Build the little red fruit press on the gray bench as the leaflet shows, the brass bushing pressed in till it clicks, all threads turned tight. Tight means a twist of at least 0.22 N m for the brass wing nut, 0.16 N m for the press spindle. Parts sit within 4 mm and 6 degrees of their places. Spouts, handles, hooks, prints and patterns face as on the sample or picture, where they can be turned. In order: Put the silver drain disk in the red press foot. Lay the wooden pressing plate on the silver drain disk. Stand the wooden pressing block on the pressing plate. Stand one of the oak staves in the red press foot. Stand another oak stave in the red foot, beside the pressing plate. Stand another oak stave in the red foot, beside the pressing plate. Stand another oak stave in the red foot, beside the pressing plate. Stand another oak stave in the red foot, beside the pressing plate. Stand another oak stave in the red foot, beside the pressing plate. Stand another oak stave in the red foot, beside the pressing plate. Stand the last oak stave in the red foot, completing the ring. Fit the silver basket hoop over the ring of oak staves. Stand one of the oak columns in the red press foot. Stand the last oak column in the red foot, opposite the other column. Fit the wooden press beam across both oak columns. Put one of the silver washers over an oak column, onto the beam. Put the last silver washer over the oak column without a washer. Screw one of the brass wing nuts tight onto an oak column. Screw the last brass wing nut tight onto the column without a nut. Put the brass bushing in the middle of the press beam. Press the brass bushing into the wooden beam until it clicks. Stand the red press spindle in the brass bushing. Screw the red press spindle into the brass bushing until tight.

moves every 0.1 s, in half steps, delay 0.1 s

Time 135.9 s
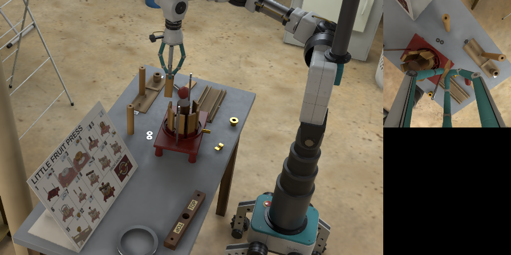C541 R504782650499600493509507599005t500485699i504503698m494504698e566723717

R584452453500518500500e516468512
R568476470499512499500
R545498483i489493494m510494495
R524528491
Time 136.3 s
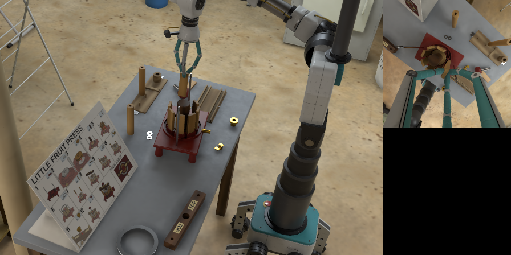C541 R517774642498600493519507598005t500485699i504503699m494504698e568718719

R510558496
R504582496
R503592497
R502586496
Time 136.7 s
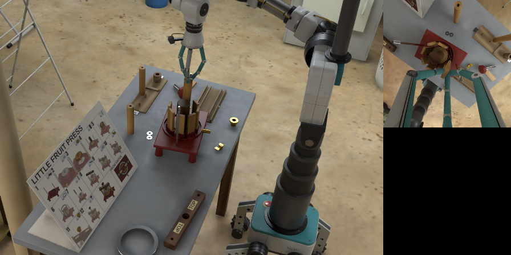C541 R519784642499600493520507598005t500486699i504504698m495504698e568724721

R502568496i490491495
R501544499
R501522499
R501508499
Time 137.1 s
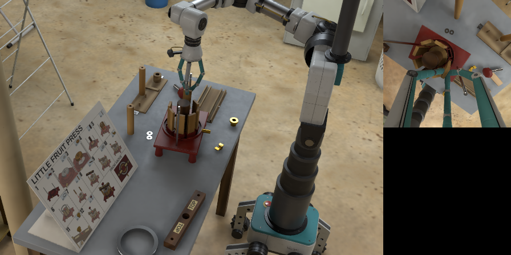C541 R519795642499600493520507598005t500486699i504504698m495504698e567729721

hold
hold
hold
hold
hold
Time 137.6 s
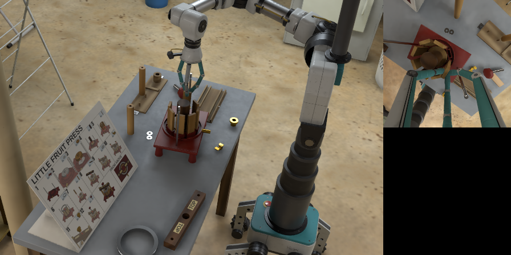C541 R519796642499600493520507598005t500486699i504504698m495504698e567730721

R500500497
R501504499499500499500
R501508499497500497500
R501512499
R501512499
R500512497
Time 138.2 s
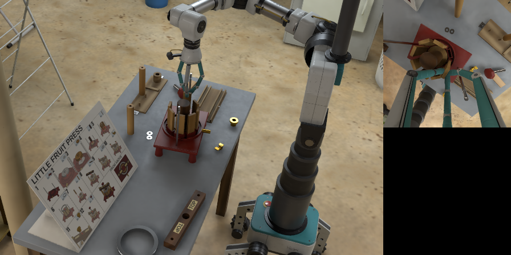C541 R519798642500600491520508598005t500486699i504504698m495504698e567731722

R500512497
R501514499i491490495m509492496
R503514497
R503514497
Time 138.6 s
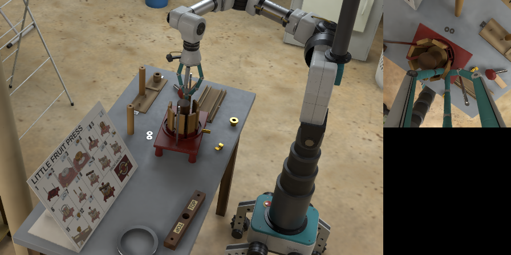C541 R519800642500600491520508598005t500486699i504504698m495504698e567732722

R503512497
R501512499t500508497i493493497m507494497
R501510499t500503499i498498499m502498499
R500506497t500499500i501500500m499500500
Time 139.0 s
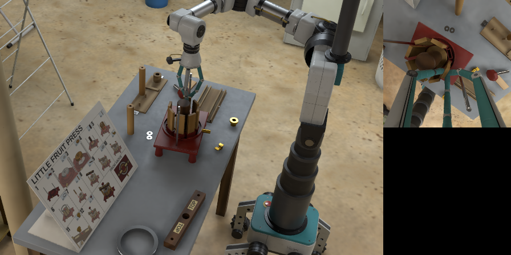C541 R519802642500600491520508598005t500485699i504504698m495504698e567734722

R500502497t500499500i501501500m499501500
Rt500498500i502501500m498501500
Rt500498500i502501500m498501500
Rt500498500i502501500m498501500
Rt500499500i504502500m496502500
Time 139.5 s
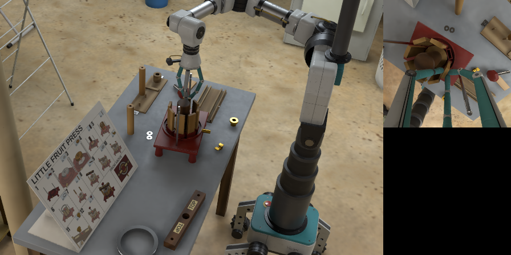C541 R519803642500600491520508598012t500482699i507506699m492506698e567734722

Rt500501500i506502500m495502501
Rt500502500i506502501
Rm497501501
R503488497
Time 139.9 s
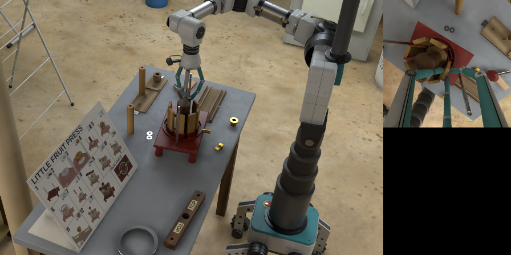C541 R519803642500600491520508598019t500483699i513508699m487508699e567734722

R503470497
R501442499500508500500t500494500i506503500m494503500
R501414501501522499500t500489500i510506500m490506500e506452497
R502392509502544496500t500485500i514507500m486508500e513438502
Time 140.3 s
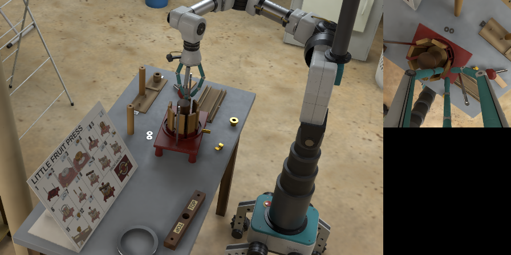C541 R519796642500600491524508597031t500478699i519511700m481511699e568730722

R506382524503566494500i510505500
R507392546502580493500
R510414570505588493500
R512446590505596493500
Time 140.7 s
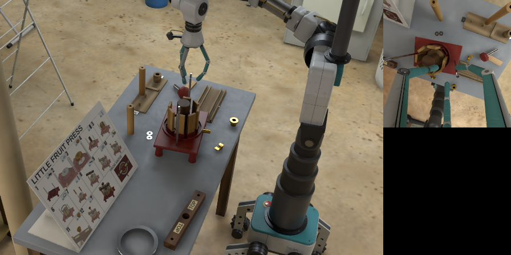C541 R519778649500600493561506579053t500467699i528516700m471517699e572720724

R515478608505606493500
R515506620505616493500
R513526621505622493500e565502568
R514542615505624493500
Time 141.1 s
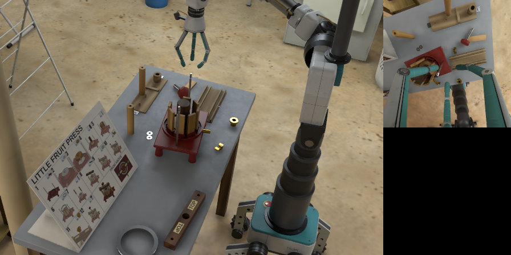C541 R522778671500600495598501518053t500467699i528516700m471517699e582718735

R514552610506626495500
R513560605506626495500
R513564602506626495500
R513570600506626497500
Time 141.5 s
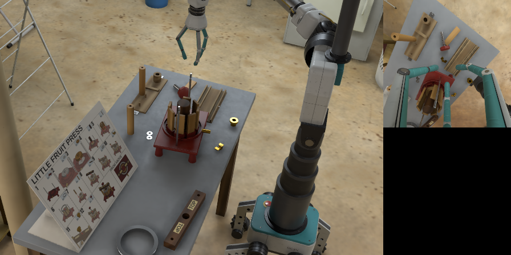C541 R524788689501600498586498449053t500467699i528516700m471517699e592721744

R513574597506626497500e552528542
R513582597507626499500e552526539
R513588597507626499500
R511596598506626500500
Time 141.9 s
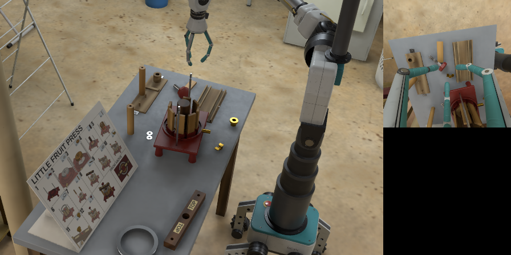C541 R526803706501600500530500405053t500467699i528516700m471517699e600725751

R511606598506624500500
R510610591507614502500
R510608573506598503500
R506594548504572502500
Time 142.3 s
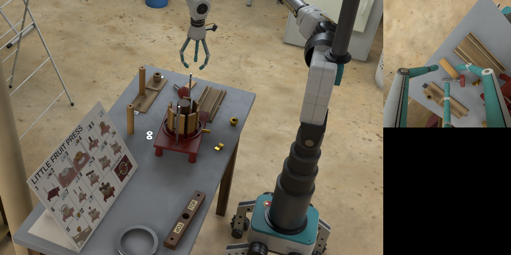C541 R527821720502600502468503405053t500467699i528516700m471517699e606733755

R505570526503544503500e504524504
R502546511501522501500
hold
R503508497
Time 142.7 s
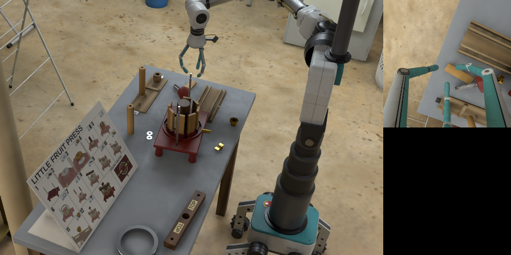C541 R528829723502600503455503411053t500467699i528516700m471517699e606736756

hold
hold
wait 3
R500512497
R500526497
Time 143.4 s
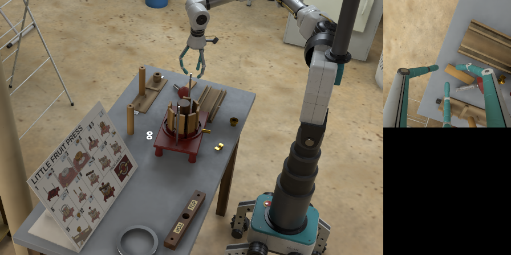C541 R528829723501600503455503411053t500467699i528516700m471517699e606736756

R501548499
R500558500
R503558500
R500546500
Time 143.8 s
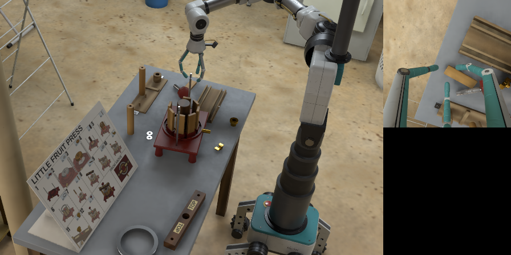C541 R528837723502600503455503411053t500467699i528516700m471517699e605740755

R501528499
hold
hold
hold
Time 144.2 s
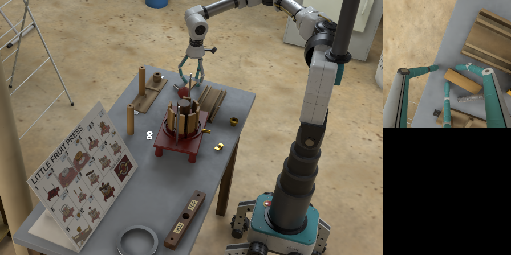C541 R528841723501600503455503411052t500467699i528515699m471516699e605741755

Rt500503500i498500501m502499501
Rt500508500i493497501m507497501
Rt500512500i490495500m510495500
Rt500501500i497500500m502499500
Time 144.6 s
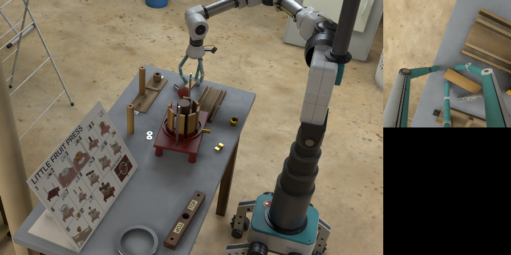C541 R528841723501600502455503411037t500477700i523513699m478513699e605741755

Rt500504499i493497499m506496499
Rt500504499i493497499m506497499
hold
hold
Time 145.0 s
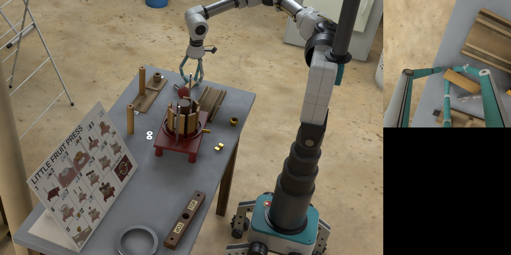C541 R528842723501600502455503411032t500480699i521511699m479511699e605742755

Ri495498499
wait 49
R508500509m504498499
R513496520i496499499
R515486522m503498499
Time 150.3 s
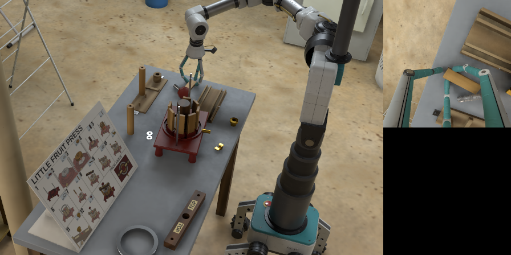C541 R528842724501600502455503411031t500481699i521511699m479511699e606742756

R513474518t500499500
R507460507m503500499
R503454500i497499500
R500452494m503500500
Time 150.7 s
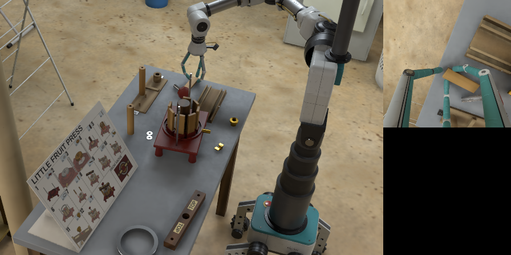C541 R530838727501600503455503411032t500480699i521511699m479510699e608740757

R499452493501500499500
R499454493
R498454491e499482499
R496454490e497480497
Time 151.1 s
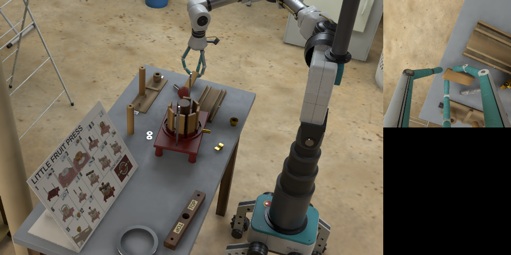C541 R529830726502600503455503411032t500480699i521511699m479511699e609737757

R498454489i497500499
R496454487
R498456486
R496456484
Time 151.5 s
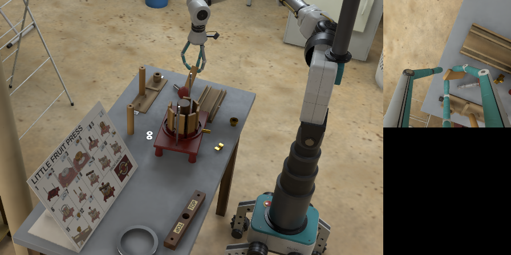C541 R529823725502600503455504411032t500480699i521511699m479511699e608734756

R494456481
R492456480
R492460480
R491464478
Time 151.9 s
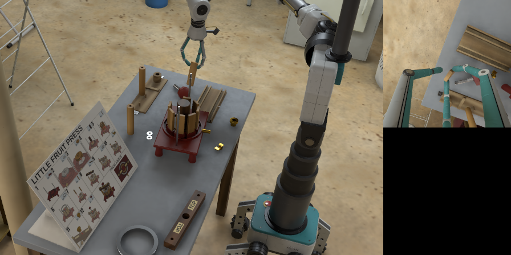C541 R527816722502600503455504411032t500480699i521511699m479511699e607731755

R492468480
R495476483
hold
hold
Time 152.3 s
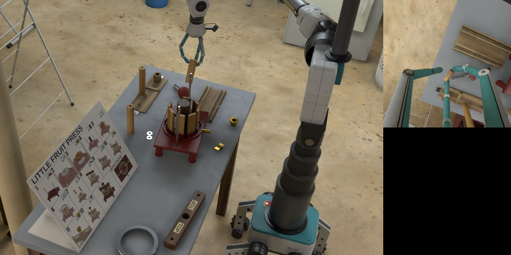C541 R526812720502600503455504411032t500480699i521511699m479511699e605730754

hold
hold
R500502492511494498500
R498506486521486494500
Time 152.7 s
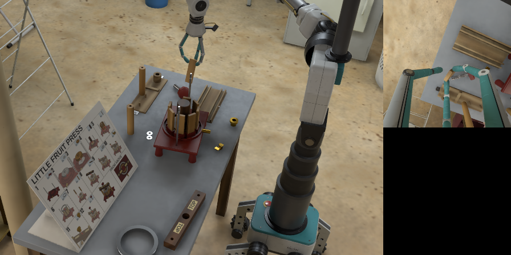C541 R526812719502600503455504411032t500480699i521511699m479511699e604729754

R497512476536476489500
R494514470546470485500e417470443
R496514472543472485500
R495510477535480487500
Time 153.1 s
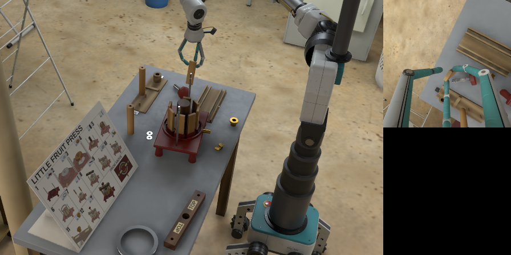C541 R525814717507597523468524408032t500480699i521511699m479511699e592725746

R498506486520488492500
hold
R502500496
hold
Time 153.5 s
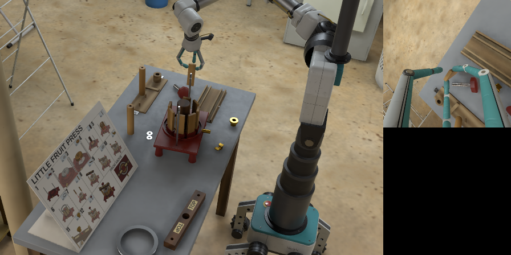C541 R525815716509593535476536410032t500480699i521511699m479511699e588724742

hold
hold
R501498499
hold
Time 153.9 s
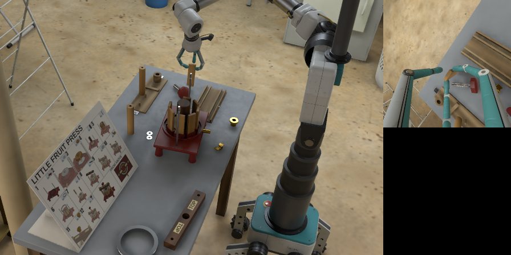C541 R525815716509593535476536410032t500480699i521511699m479511699e587724742

hold
hold
hold
R502502496503500500500
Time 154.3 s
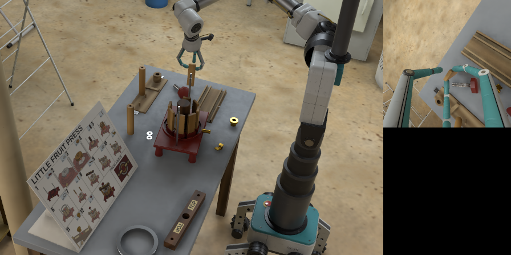C541 R525815716509593535476536410032t500480699i521511699m479511699e588724742

R502506496506500500500
R500508494508500500500
R500510494511500500500
R503510494511500500500
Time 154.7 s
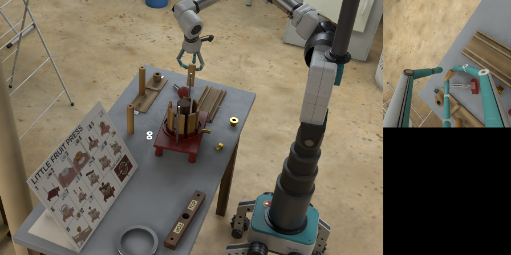C541 R525817716509592538476539411032t500480699i521511699m479511699e586724741

R503510494510500502500
R502510496507500502500
R502510496
R502508496
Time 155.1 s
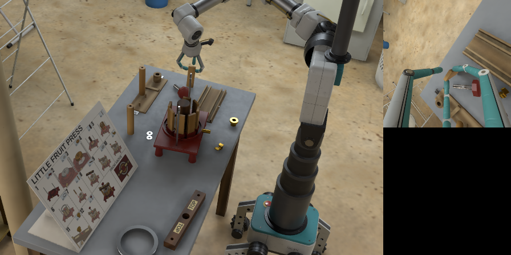C541 R525819716508590543476544413032t500480699i521511699m479511699e584725739

R501506499
hold
hold
hold
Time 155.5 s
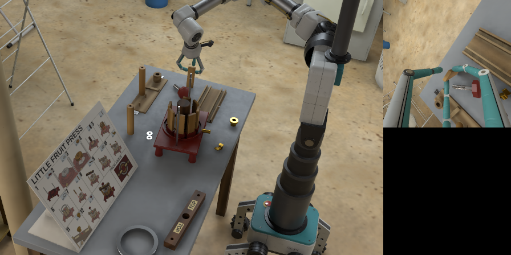C541 R525820716508590543476544413032t500480699i521511699m479510699e584725739

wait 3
Rt500497500i500501500m501501499
Rt500491501i505504501m496504500
Rt500488501i508506501m493506500
Rt500490501i508505501m493505501
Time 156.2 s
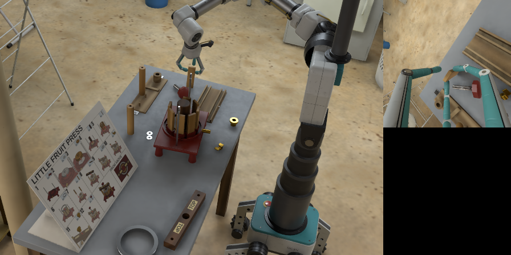C541 R525820716508590543476544413044t500471699i525514700m475514699e584726739

Rt500495500
Ri502501500m498501500
hold
hold
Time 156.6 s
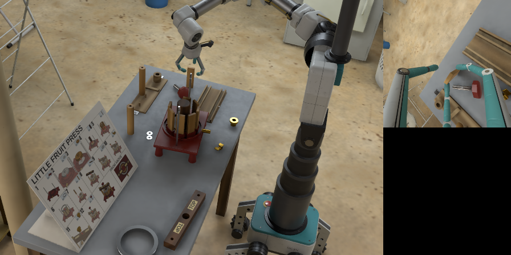C541 R525820716508590543476544413055t500466699i530517700m471517700e584726739

hold
R502494496
R502480496
R502462496t500503500i497498500m502499500
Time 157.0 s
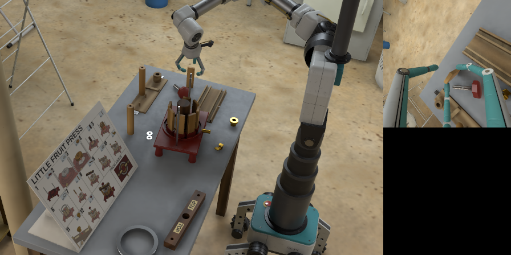C541 R525819716508590543476544413055t500466699i530517700m471517699e584725739

R501446499493500501500t500508500i492496500m507496500
R503436500483502502500t500512500i489494500m510494500
R503436503467504506500t500501500i498499500m502499500
R503442503453504508500t500503499i496497499m504498499
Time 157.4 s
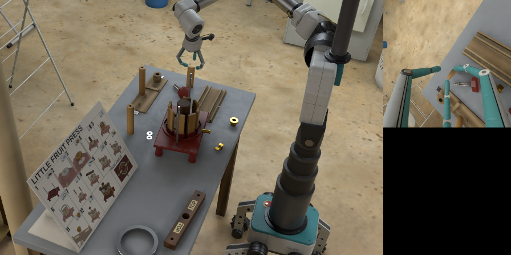C541 R525810716507593536475536410036t500476699i521512700m479512699e589722743

R501460499450504511500t500503500i497498500m502499500
R500480494457504510500t500502500i497498499m503499500
R499504493470502506500t500502500i497498499m503498500
R499518493481502503500t500502500i499500500m501499500
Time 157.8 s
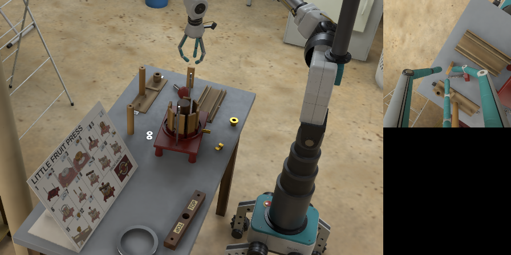C541 R525807714503599511471511405031t500477699i518510699m481511699e599726750

R500518494i497499499m503498499
Rt500502500i497499500
R502504496i499499500m501499500
R500500497i502501501m499500501
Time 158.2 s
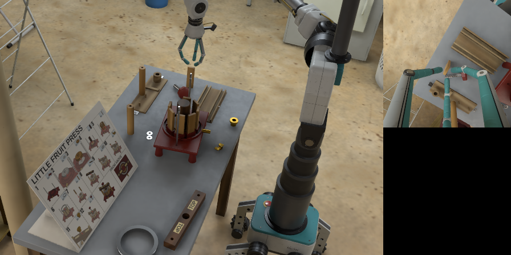C541 R524809714502600507471507405025t500480699i515509699m483510698e600728751

Rm499501501
hold
hold
R497514497500496500500e501502501
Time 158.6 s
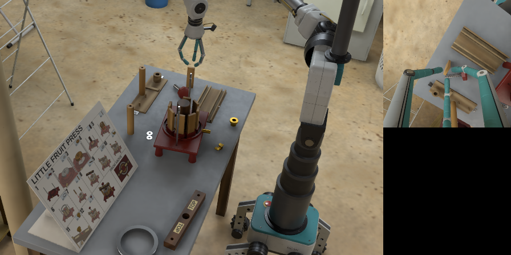C541 R524809714502600507471507405028t500480699i517510699m482510699e600728751

R494532497500492500500t500502500i498499500m502499500
R494544497t500504500i496498500m504498500
R497544497t500504500m504498500
R499530496t500504500i496498500m504498500
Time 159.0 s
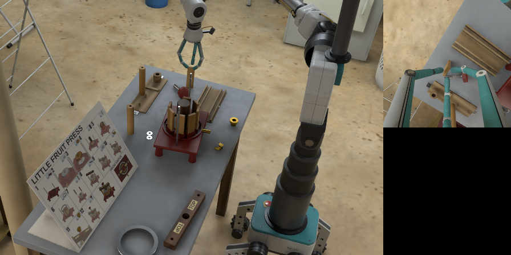C541 R523816714502600507474507404020t500484699i514508699m485509699e599730751

R502516496t500504500i496498500m504497500
Rt500504500i496498500m504497500
Rt500499500i496497500m504497500
Rt500499500i496497500m500499500
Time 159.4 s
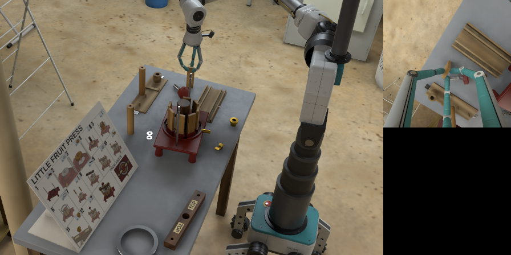C541 R523818713502600507474507404013t500486700i510507700m489507700e599731751

Ri496497500m499500500
Ri496497500
Rt500502499i498498499m502499499
Rt500506498i494496497m508495497
